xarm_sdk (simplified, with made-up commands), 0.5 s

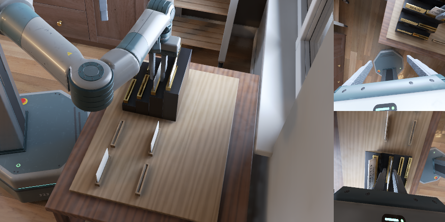R 531 -330 159, 0 0 -100, -91 42 0, 24. L 375 -66 275, 0 0 -100, 0 -100 0, 128. Camera 342 -1225 1047, 16 63 -76, 98 -19 5
right.set_servo_cartesian([531.0, -330.0, 159.1, -180.0, 0.1, -114.6])
right.set_gripper_position(158)
left.set_servo_cartesian([375.1, -65.5, 275.3, -179.9, 0.1, 0.1])
left.set_gripper_position(850)

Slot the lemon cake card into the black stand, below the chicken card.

right.set_servo_cartesian([520.0, -345.4, 195.4, -180.0, 0.2, -114.6])
left.set_servo_cartesian([375.0, -65.2, 275.4, -180.0, 0.0, 0.1])
